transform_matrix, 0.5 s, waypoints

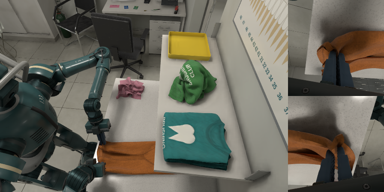R 362 -120 978, 9 50 -86, -98 -8 -15, 7. L 353 -8 979, 18 -48 -86, 98 8 16, 3. Base. Camera 583 -357 1813, -4 62 -78, 100 6 0
right matrix: 0.149 -0.985 0.090 0.362 -0.862 -0.085 0.499 -0.120 -0.484 -0.152 -0.862 0.978; gripper: 0.007
left matrix: 0.009 0.983 0.181 0.353 0.874 0.080 -0.478 -0.008 -0.485 0.163 -0.859 0.979; gripper: 0.003
base: 0.000 0.000 0.000

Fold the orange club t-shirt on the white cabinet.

right matrix: 0.169 -0.977 0.130 0.326 -0.862 -0.082 0.501 -0.122 -0.478 -0.197 -0.856 1.016
left matrix: 0.028 0.976 0.217 0.317 0.877 0.080 -0.473 -0.012 -0.479 0.204 -0.854 1.017; gripper: 0.000
